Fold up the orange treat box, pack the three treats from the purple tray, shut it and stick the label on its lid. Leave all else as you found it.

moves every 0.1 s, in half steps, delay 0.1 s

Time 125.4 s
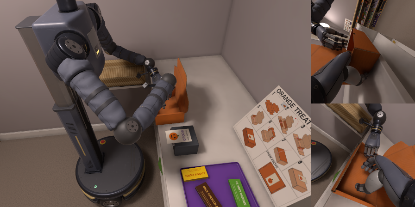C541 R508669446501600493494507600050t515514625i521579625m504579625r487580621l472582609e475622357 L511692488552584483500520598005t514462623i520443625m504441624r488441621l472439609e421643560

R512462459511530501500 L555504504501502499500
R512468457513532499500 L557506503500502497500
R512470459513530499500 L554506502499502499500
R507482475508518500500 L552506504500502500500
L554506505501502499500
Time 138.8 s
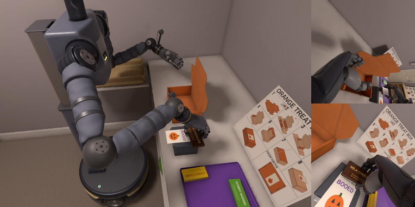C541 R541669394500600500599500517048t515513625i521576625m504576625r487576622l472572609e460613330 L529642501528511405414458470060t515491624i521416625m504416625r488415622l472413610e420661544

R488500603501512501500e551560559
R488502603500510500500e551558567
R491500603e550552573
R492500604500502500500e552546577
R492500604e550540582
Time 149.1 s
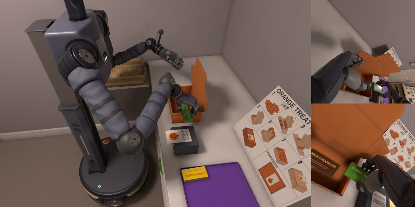C541 R537669430500600500600500508041t515517624i521573625m504573625r488573622l473569609e477632353 L529642501528511405414458470060t515491624i521416625m504416625r488415622l472413610e420660544

R494500603e543526588
R494504600e536524589
R494508595e527518586
R498528575e512518567
R499550552e499520547
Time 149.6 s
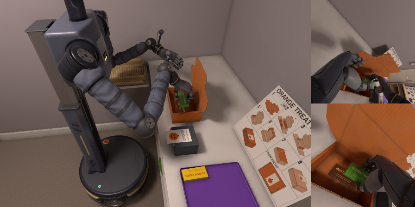C541 R536670457500600500600500508041t515517624i521573625m504573625r488573622l473569609e487638377 L529642502528511405414458470060t515491624i521416625m504416625r488415622l472413610e420661544

R500570530e488522525
R502574514
R503562506
R501546501
R500522500
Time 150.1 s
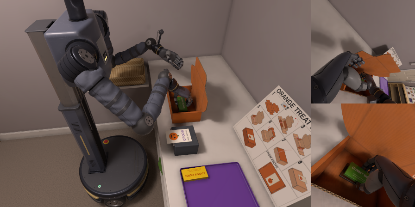C541 R536686463500600500600500508041t515517624i521573625m504573625r488573622l473569609e485644384 L529642501528511405414458470060t515491624i521416625m504416625r488415622l472413610e420661544

R499506499
hold
hold
Rt500509499i500495499m500497499
R500496500t500503500i500498500m500499500r500499500
R500494500t500499500i500501500m500501500r500501500l500501500
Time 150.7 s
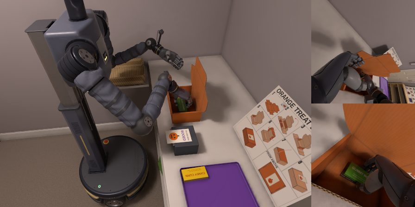C541 R536689463500600500600500508041t515517624i521573625m504573625r488573622l473569609e484645384 L529642501528511405414458470060t515491624i521416625m504416625r488415622l472413610e420661544

R500486500t500498500i500502500m500502500r500503500l500503500
R500452500t500497500i500504500m500504500r500504500l500504500
R499418493500498500500t500496500i500504500m500504500r500505500l500505500e524474491
R498420472500490500500t500490500i500512500m500512500r500513500l500518500
R500440446500482500500t500493500l500515500
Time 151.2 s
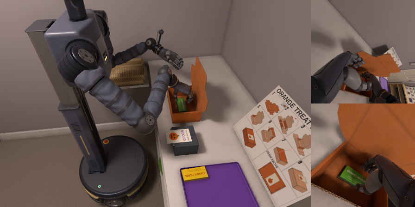C541 R536677462501600500600499510051t515512625i521578625m504578625r488578622l473574610e486642383 L529642502528511405414458470060t515491624i521416625m504416625r488415622l472413610e420661544

R501466418500474500500
R502484398500466500500l500503499
R499494390500464503500
R499494390500464503500e453438383
R499492392500462500500
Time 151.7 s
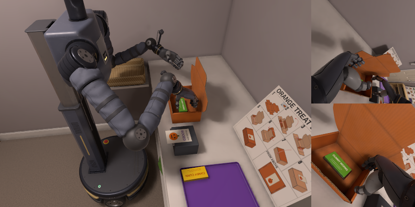C541 R536670440500600500594500534066t515506625i521587625m504587625r488588622l473588610e481632358 L529642501528511405414458470060t515491624i521416625m504416625r488415622l472413610e420661544

R501494397500462500500
R500496405500462500500
R503496414500462500500
R501498421500462500500
R502500422500462500500
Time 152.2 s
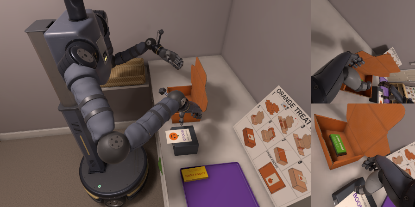C541 R537669411500600500574500568066t515506625i521587625m504587625r488588622l473588609e468614335 L529642501528511405414458470060t515491624i521416625m504416625r488415622l472413610e420661544

R502500422500460500500
R501500421500460503500
R501502421500460503500
R501500424500460500500
R501500424500460500500
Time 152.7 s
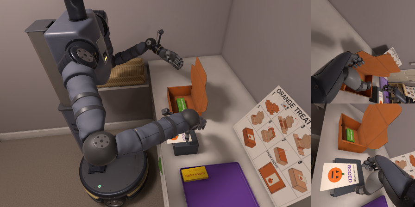C541 R537669389500600500545500589066t515506625i521587625m504587625r488588622l473588609e462606329 L529642501528511405414458470060t515491624i521416625m504416625r488415622l472413610e420661544

R501500424500462500500
R501500424500462500500
R502502422500460500500
R502506422500460500500
R502514425499462499500
